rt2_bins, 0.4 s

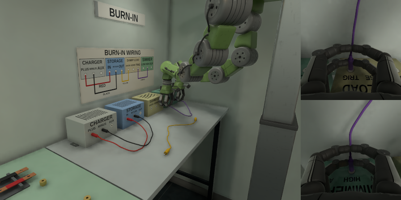R 488 -314 39, 0 0 -100, 4 100 0, 0, tips 18 -7 129, 18 5 130, -18 11 129, -18 -12 129. L 489 -144 41, 0 0 -100, 1 100 0, 0, tips 19 7 130, 18 -5 131, -18 -12 129, -18 11 129. Base. Camera -92 898 397, 55 -80 -25, -82 -57 1

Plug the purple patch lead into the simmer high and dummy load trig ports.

0 139 128 128 128 128 128 255 128 128 128 128 128 128 128 128 128 128 128 128 139 128 128 128 128 128 255 128 128 128 128 128 128 128 128 128 128 128 128 128 128 128
